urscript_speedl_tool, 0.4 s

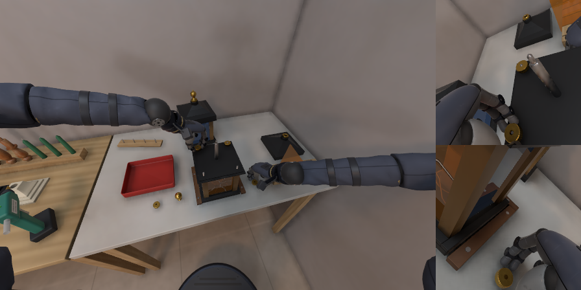R 165 575 347, -4 100 0, -45 -1 89, 34, tips 15 22 124, 24 71 125, 7 72 125, -10 40 66, -21 39 59. L -79 409 401, 0 100 0, -70 0 -72, 18, tips 14 -30 124, 24 -63 125, 6 -61 124, -10 -43 56, -22 -42 51. Base. Head 0 45. Camera 590, 0 70 71, 100 0 0

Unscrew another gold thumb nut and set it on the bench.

speedl(in_tool([0.000, 0.000, 0.000, 0.00, 0.00, 0.00]), a=5) # right
rq_move(166) # right
set_thumb([0.000, 0.000, 0.000]) # right
set_index([0.000, 0.000, 0.000]) # right
set_middle([0.000, 0.000, 0.000]) # right
set_ring([0.000, 0.000, 0.000]) # right
set_little([0.000, 0.000, 0.000]) # right
speedl(in_tool([0.000, -0.001, 0.000, -0.01, 0.02, -1.56]), a=5) # left
rq_move(249) # left
set_thumb([0.000, 0.003, 0.002]) # left
set_index([0.000, 0.000, 0.000]) # left
set_middle([0.000, -0.001, 0.002]) # left
set_ring([0.000, 0.000, -0.003]) # left
set_little([0.000, 0.000, 0.000]) # left
set_base([0.000, 0.000, 0.000])
set_head([0.00, 0.00])
